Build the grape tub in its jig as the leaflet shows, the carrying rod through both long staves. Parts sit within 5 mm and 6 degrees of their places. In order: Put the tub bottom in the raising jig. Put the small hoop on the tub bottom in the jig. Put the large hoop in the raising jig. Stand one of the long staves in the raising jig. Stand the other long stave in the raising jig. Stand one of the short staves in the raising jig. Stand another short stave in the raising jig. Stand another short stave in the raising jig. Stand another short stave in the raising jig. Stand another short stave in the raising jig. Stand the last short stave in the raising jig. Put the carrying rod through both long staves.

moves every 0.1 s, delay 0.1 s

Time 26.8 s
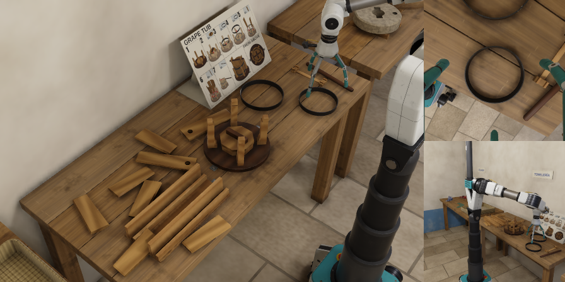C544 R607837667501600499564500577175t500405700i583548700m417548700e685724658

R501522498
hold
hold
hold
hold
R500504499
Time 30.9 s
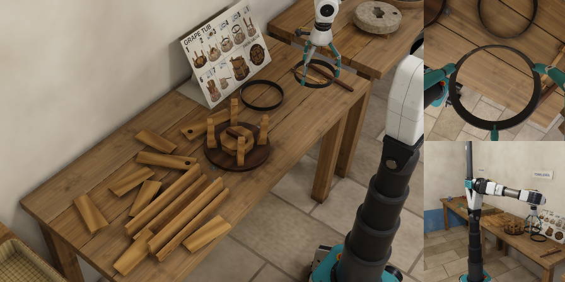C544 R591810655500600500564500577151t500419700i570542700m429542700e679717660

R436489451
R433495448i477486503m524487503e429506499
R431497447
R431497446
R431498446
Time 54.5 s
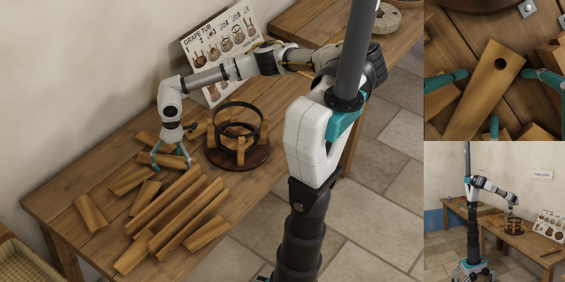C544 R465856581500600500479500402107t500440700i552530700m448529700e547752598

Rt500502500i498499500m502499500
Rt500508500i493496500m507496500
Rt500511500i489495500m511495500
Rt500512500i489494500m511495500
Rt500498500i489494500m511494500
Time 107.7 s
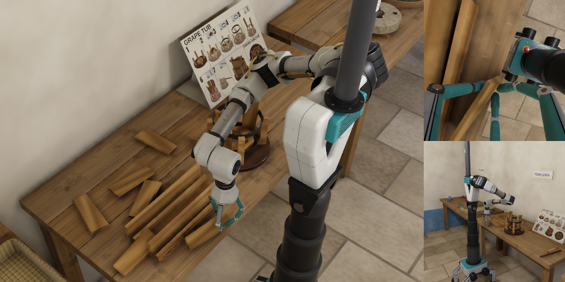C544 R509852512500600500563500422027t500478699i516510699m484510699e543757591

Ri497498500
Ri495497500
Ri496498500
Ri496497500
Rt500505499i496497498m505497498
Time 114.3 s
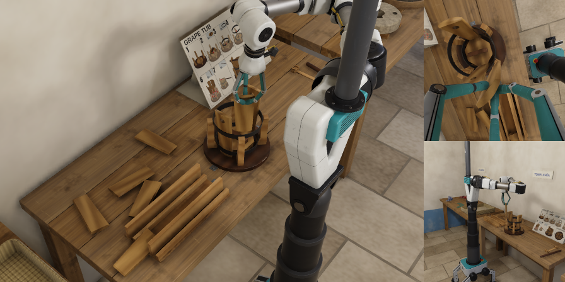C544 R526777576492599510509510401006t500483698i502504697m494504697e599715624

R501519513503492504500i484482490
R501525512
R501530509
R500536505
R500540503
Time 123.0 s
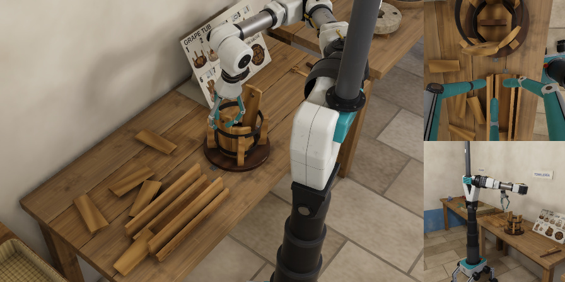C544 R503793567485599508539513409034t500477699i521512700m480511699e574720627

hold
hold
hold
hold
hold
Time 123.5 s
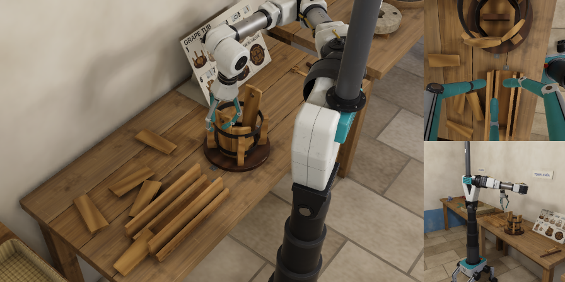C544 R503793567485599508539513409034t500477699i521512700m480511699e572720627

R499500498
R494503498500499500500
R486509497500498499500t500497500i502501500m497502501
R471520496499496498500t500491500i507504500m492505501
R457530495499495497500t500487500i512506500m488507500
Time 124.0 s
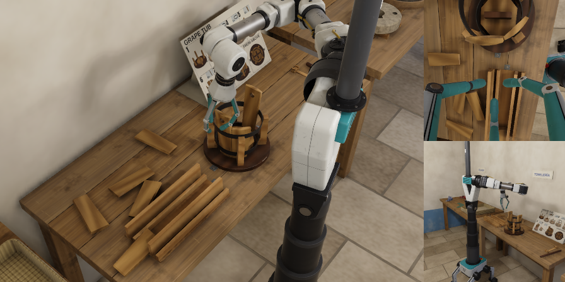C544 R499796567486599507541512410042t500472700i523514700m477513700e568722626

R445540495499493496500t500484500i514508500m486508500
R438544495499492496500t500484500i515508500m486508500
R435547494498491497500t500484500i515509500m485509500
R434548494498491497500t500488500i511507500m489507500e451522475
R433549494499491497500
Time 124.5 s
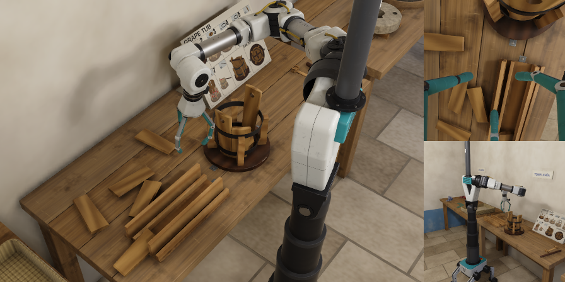C544 R475814565492600503551507414094t500446700i546527700m454527700e549732618

R432549494499491497500
R432549494499491497500
R433548495499492497500
R436546495499492497500
R442542495500493497500
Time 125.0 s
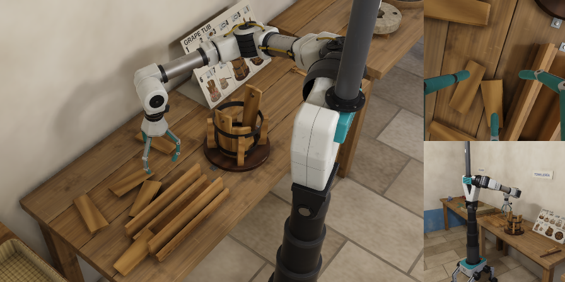C544 R447834563498600500561501421098t500444700i548528700m452528700e526741601

R454533495500494499500
R468522496501496500500
R482512498
hold
R498501500500499501500
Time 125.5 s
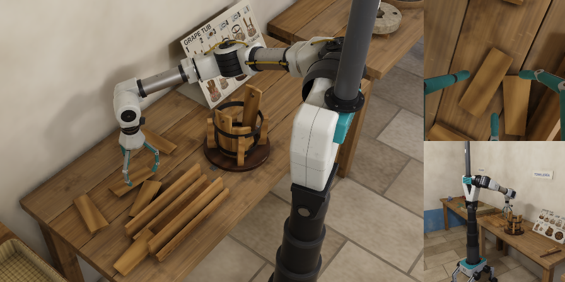C544 R434844562500600500566500425098t500444700i548528700m452528700e515745588

hold
hold
R501498498500500500500
R501502498
R501507498
R501515497
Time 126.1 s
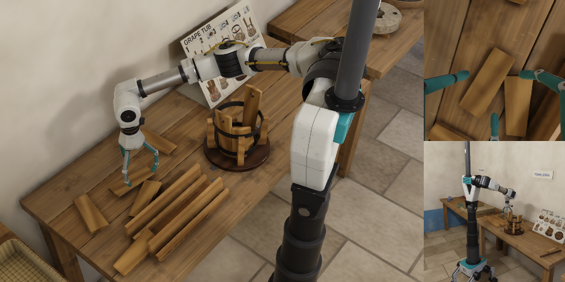C544 R434845562500600500566500425098t500444700i548528700m452528700e515745588

R501522497
R501525498
R501524498
R501519498
R501513498
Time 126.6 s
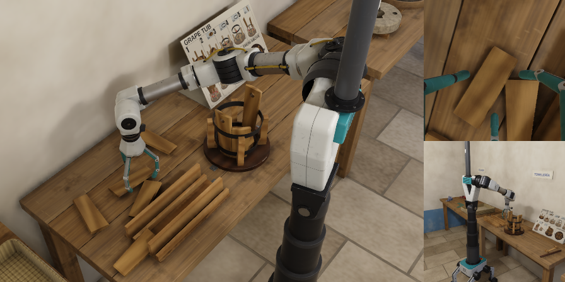C544 R434855561500600500566499425098t500444700i548528700m452528700e515750583

R501507499
R501503499
R501501499
Rt500505500i496497500m504497500
Rt500511500i491494500m509494500
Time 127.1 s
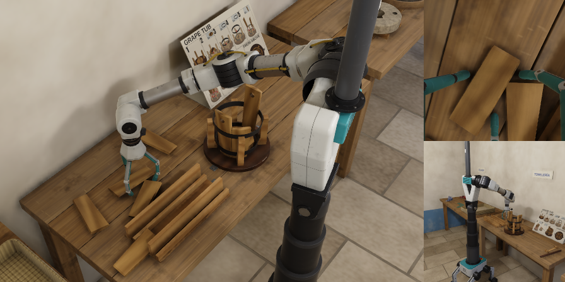C544 R434856561500600500566500425097t500445700i548528700m452528700e515750583

Rt500512500i490494500m510494500
Rt500512500i490494500m510494500
Rt500497500i490494500m510494500
Ri490494500m510494500
Ri489494500m510494500
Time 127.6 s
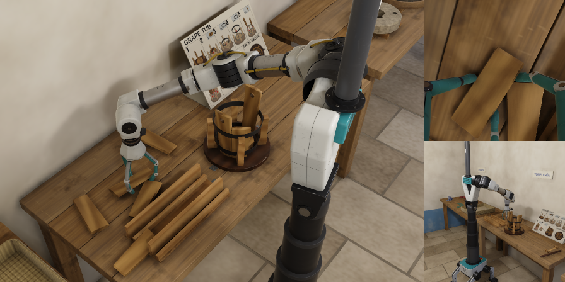C544 R434856561500600500566500425074t500454700i537521700m464521700e515750583

Rt500507499i497499499m503498499
Rt500516498i491495497m509494497
Rt500521497i484490496m517490496
Rt500519497i483489496m517489496
Rt500517497i483490496m516490496
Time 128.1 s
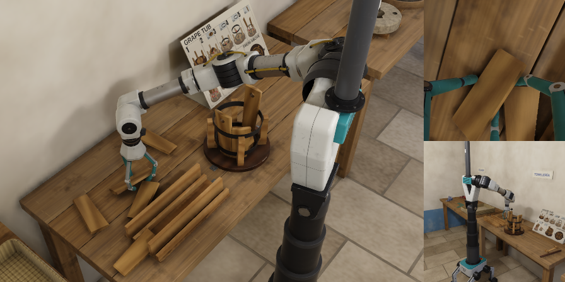C544 R434857562500600500566500425039t500468697i521512696m481512696e515751583

Rt500512499i489494498m510494498
Rt500508499m507496499
Rt500511499i491495499m509495499
Rt500511498i490495498m509495498
Rt500511498i490494497m509494497
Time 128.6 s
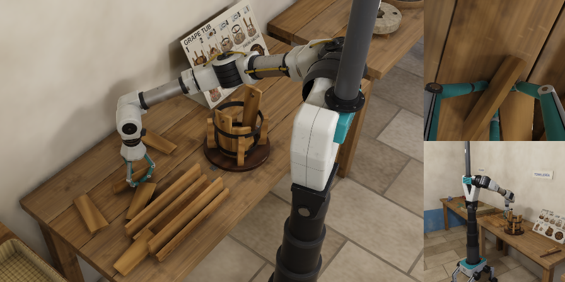C544 R434857561500600500566500425005t500485696i504504694m497504694e515751583

Rt500509499i497495500m503495500
Rt500505500i502498501m499497501
Rt500502500i505499502m496499502
Rt500501500i507500502m493500502
R500498499t500501500i503500501m497500501
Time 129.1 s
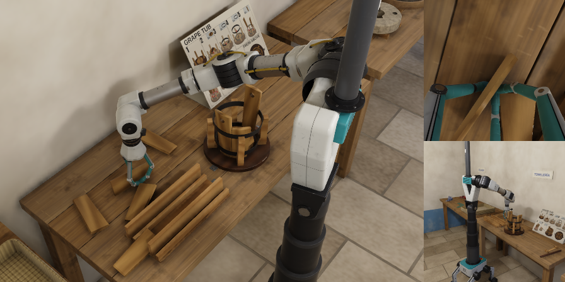C544 R434857561500600500566500425008t500485698i507505696m494505696e515751583

R500494499t500501500i497499499m503499499
R500490498t500499500i496499499m504500499
R499484497t500499500i498500499m502500499
R499482497t500498499i501501499m499501499
R498483498t500498499m498501499
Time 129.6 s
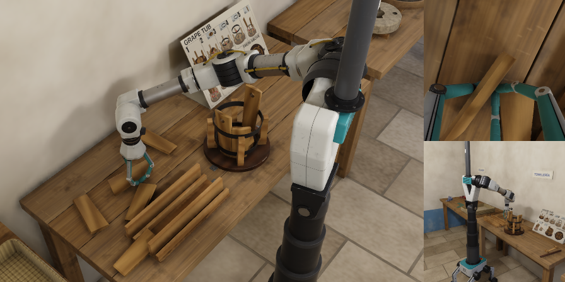C544 R434853561500600500566500425010t500482698i506506696m494505696e515749584

R497487496t500490501i511506502m488506502
R495492493t500489501i516507503m486507503
R490496488t500490502i513505503m488505503
R483498482t500498501m494503502
R477498477t500502500m497501501
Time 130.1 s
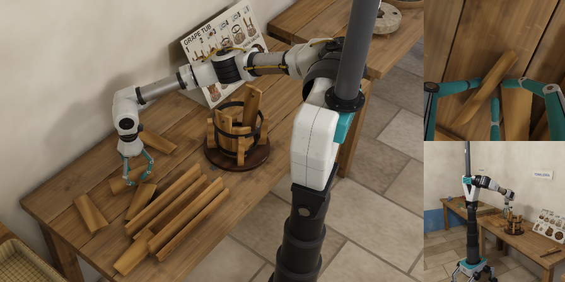C544 R431850558500600500566500425041t500469700i522513699m479512699e512748581

R473498475t500503500
R475498477
R481499481m499500500
R488499487
hold
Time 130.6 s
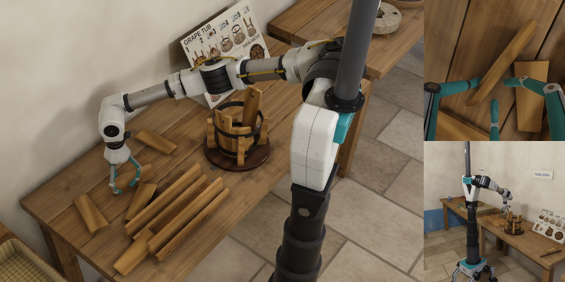C544 R421850550500600500566499425040t500472700i522513699m478513699e504747568

hold
hold
hold
R501501496500503500500t500503500i499499501m502499500
R500503494500506500500t500503499i498499499m503499499
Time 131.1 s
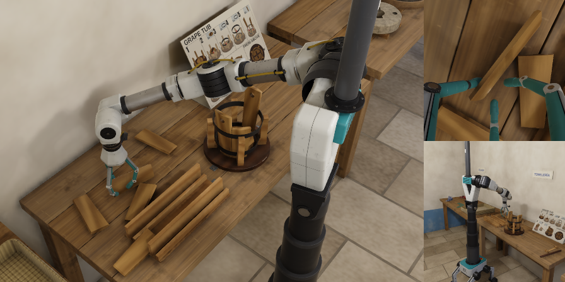C544 R421850549500600500565500424038t500473700i522512699m478512699e503747567

R500505491500509500500t500508498i491495498m509495498
R499505492501510500500t500512497i485492496m515492496
R500503494t500513497i485491495m515491495
Rt500496502i507504503m492504503
Rt500493502i513507504m486505504
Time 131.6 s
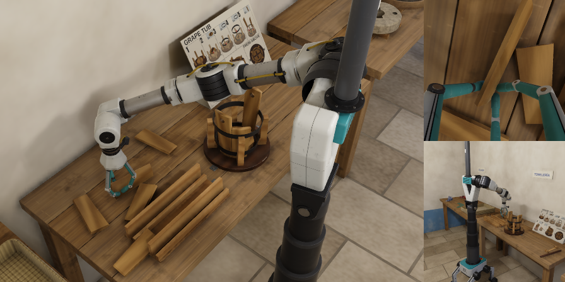C544 R420852547500600500558500418023t500479699i514508698m486509698e502747563

Rt500495502i508504504m494501504
Ri501501500m508495500
Ri500499500m511494500
Rt500507498i493496498m505497498
Rt500513497i486492496m508495496
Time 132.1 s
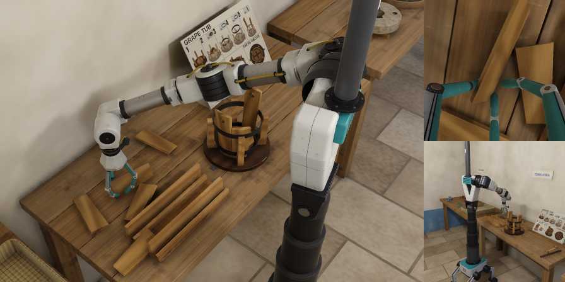C544 R420852547500600500557500418020t500479699i515508698m490506699e502747563

Rt500516495i481489493m513492493
hold
Rt500514496i492493497m508491496
hold
Ri493492497
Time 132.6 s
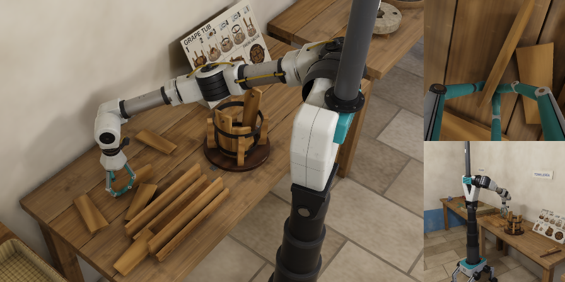C544 R420852547500600500557500418008t500484698i506506696m496507697e502747563

Rm507490496
hold
Ri493490496m506490496
R501497499t500509498i497492498m502491498
R502494499t500507498i499494499m499493499
R503488500t500506498i502496500m497495500
R505481501t500505499i503497501m496496501
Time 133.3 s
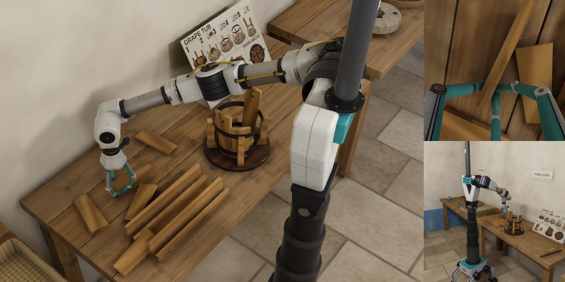C544 R421851547500600500557500418009t500483699i506505697m495506697e503747565

R508473504i504498501m495497501
R512467507t500504499
R517462510m497498500
R522458514i501498500
R528458518m499499500
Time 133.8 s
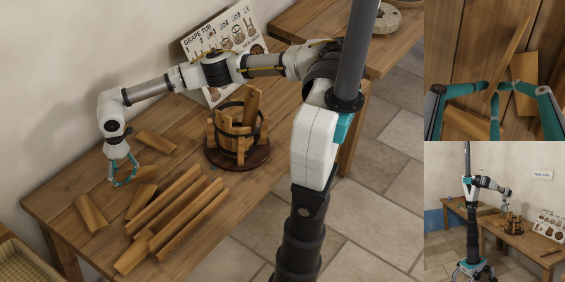C544 R426837551500600501557501418014t500482699i510505698m491506698e507742579

R533460521t500503499
R536464523i499498499
R538469524
R534472522m500499500
R527474518
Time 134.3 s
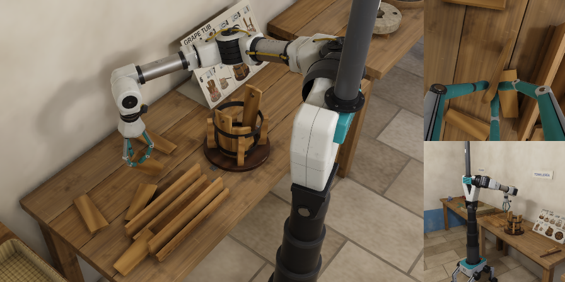C544 R439825560499600501557501418014t500482699i510505698m491506698e519736597

R518477511
R510481505
R505486500
hold
Ri499499500m501500500
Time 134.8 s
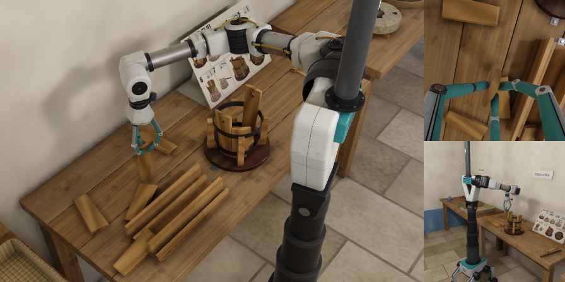C544 R444818563500600500557500418014t500482699i510505698m490506698e523733602

hold
hold
Rt500504499i496497498m503498499
R501497499t500510497i489492495m511494496
R501491499t500516495i481488491m518489492
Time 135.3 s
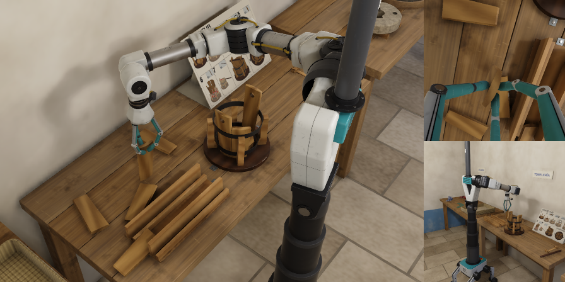C544 R444817563500600500557500418009t500484698i507505697m496506697e523733602

R501482500t500518493i481487490m517489492
R505467503500495500500t500520493i482486491m513489494
R511456509500489500500
R523449519501478500500i483485491
R535449529501467501500
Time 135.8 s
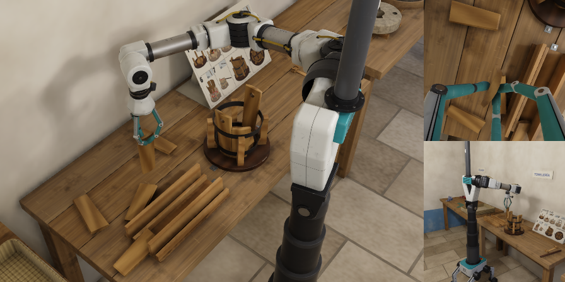C544 R448803568500600501569501428007t500485698i506505697m497506697e526727606

R545452538502456501500
R552455544502450500500
R555457547502447500500t500518494i484484491m512488494
R555458547502446500500
R555460547502445501500
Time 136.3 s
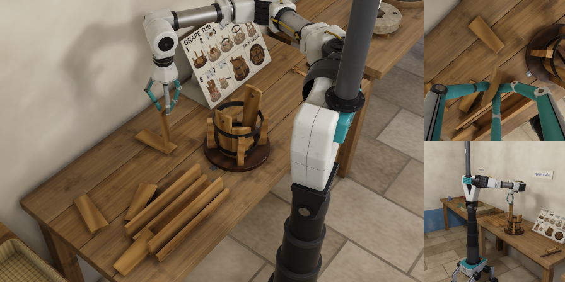C544 R466787584497600502598504482007t500484698i506505697m497505697e548717621

R555462547502446501500
R556469548501447501500i484484491m511488494
R556477549501447501500
R558486551501447501500
R560492553500446502500
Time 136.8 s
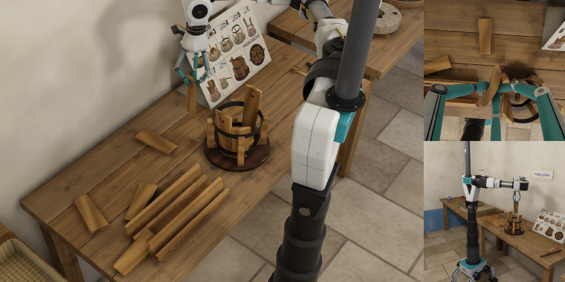C544 R491776607493600500580506560007t500484698i506505697m497505697e579711628

R562496554500445501500i484483490m510488494
R562497555500445502500
R559498553500448502500
R554498548499452501500i485482491
R543499537499462501500
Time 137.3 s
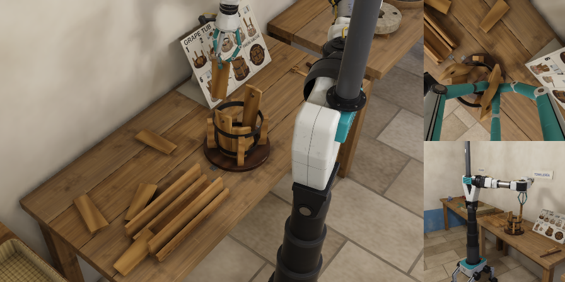C544 R515775628492600493520508598007t500484698i506504697m497505697e607708626

R530498526500472500500t500520493m509488495
R517498514500484500500
hold
hold
hold
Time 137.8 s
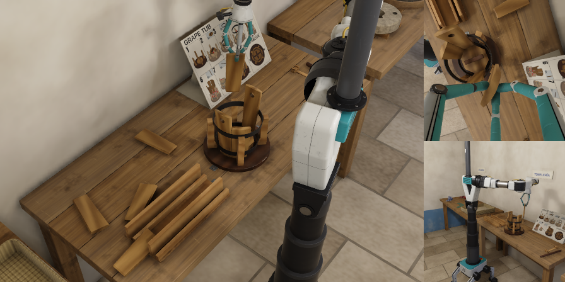C544 R521775634494599492501508600007t500484698i506504697m497505697e613707624

Rm508488495
hold
R500501497499499500500
R500506495498499498500
R500512492496499497500i486481491m507488496
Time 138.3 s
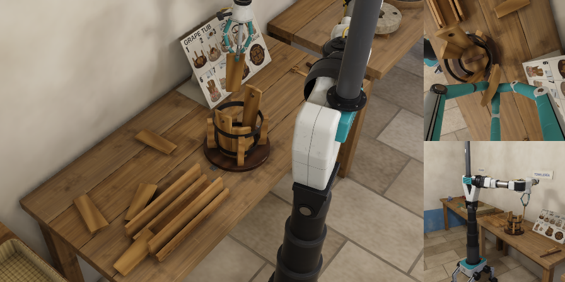C544 R521776633494599491500509600007t500484698i506504697m497505697e613707624

R501517488495499496500
R501522486495499497500
R501527487497499498500
R501532490
R501538493m506488496
